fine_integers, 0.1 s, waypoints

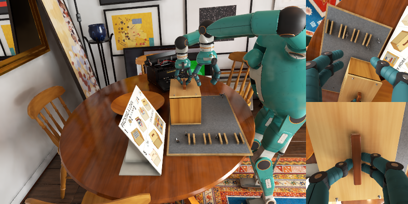R 532 1 224, -4 0 -100, -100 0 4, 10, tips 0 -14 145, 12 13 146, -12 13 146. L 441 293 337, 0 0 -100, 97 25 1, 49, tips 0 34 146, 12 -33 146, -12 -33 146. Base. Camera 567 1273 736, 12 -89 -44, -99 -8 -9
53240,135,22440,22025,-21945,-454,968,0,-1393,14478,1152,1309,14605,-1151,1261,14645,44065,29264,33663,19207,24833,77,4943,0,3380,14569,1151,-3272,14641,-1152,-3274,14624,0,0,0

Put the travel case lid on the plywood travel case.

53187,142,22034,22103,-22022,-294,0,0,988,13153,1151,-605,13727,-1151,-765,13663,44023,29272,33661,19206,24832,78,4992,0,3409,14573,1152,-3256,14631,-1151,-3254,14613,-20,0,0
